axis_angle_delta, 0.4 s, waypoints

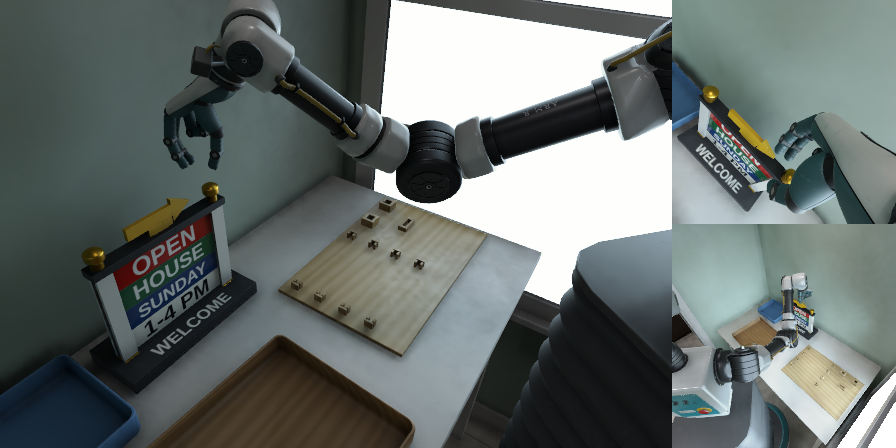R 576 -466 348, -1 9 -100, 84 -54 -6, 31, tips 15 23 124, 24 70 125, 6 70 125, -10 40 66, -21 39 59. Base. Camera 558 217 698, -24 -78 -58, -96 27 3

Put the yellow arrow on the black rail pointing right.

done
